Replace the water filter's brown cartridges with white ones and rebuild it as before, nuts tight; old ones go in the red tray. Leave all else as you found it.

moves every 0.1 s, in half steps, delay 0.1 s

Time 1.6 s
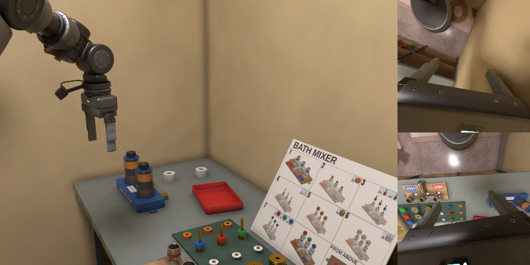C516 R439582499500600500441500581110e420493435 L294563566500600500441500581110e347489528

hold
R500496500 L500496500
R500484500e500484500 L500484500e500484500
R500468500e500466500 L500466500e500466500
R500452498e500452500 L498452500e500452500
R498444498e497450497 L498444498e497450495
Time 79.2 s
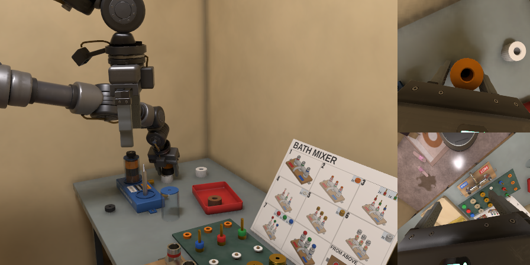C516 R471556428500600500497500600110e419467386 L469654630511589544597499476060e432564551

L500490500500498500500
L500480500500496500500
L500476500500490500500
L498482500500482500500
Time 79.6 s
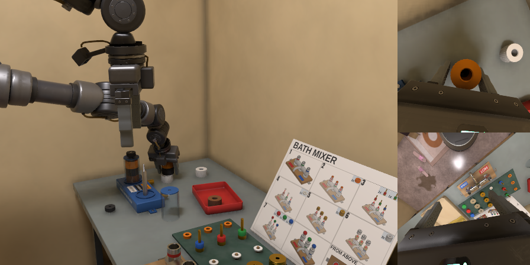C516 R471556428500600500497500600110e419467386 L469651630510589544598499478060e433563551

L496484499500474500500
L496482499500470500500
L498484502500474500500
L498488500500480500500
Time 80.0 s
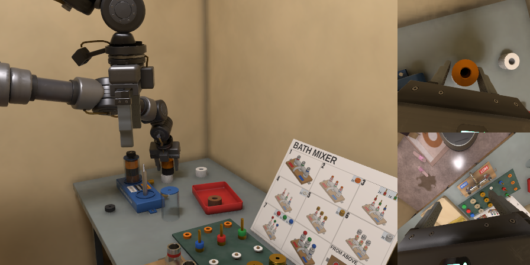C516 R471556428500600500497500600110e419467386 L469648630503589545600499496060e433560551

hold
hold
hold
L498500500500500502479
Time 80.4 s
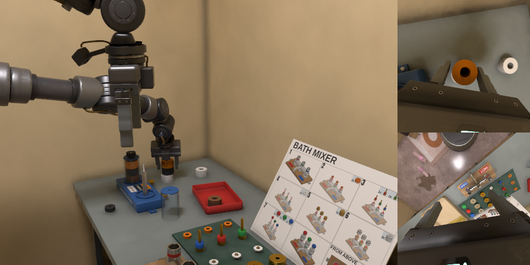C516 R471556428500600500497500600110e419467386 L469647630500589545600499503060e433559552

hold
hold
hold
L500496498
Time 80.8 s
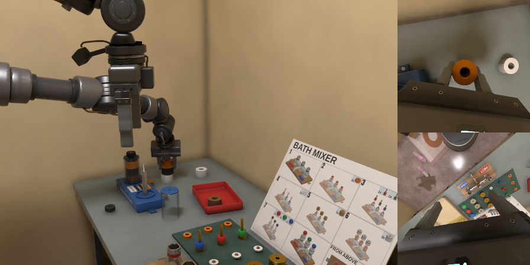C516 R471556428500600500497500600110e419467386 L468647630499589545600500503045e433559553

L499488494500500500493
L498484489500500500504
L496486481
L496492479
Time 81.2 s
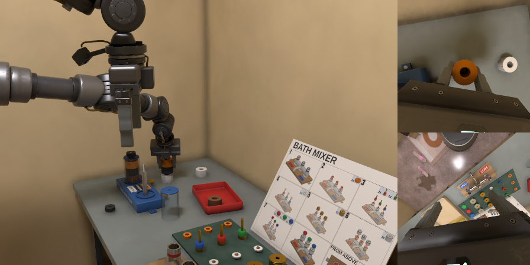C516 R471556428500600500497500600110e419467386 L468645629499589545600500503045e435557550

L497496485
hold
hold
hold
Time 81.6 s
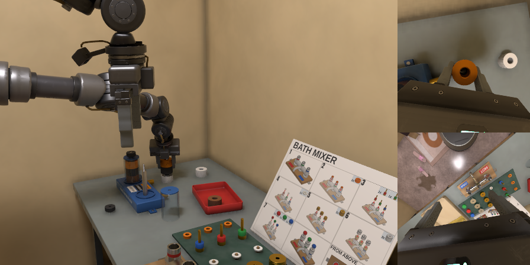C516 R471556428500600500497500600110e419467386 L468645626499589545600500503045e437556546

hold
hold
hold
hold
hold
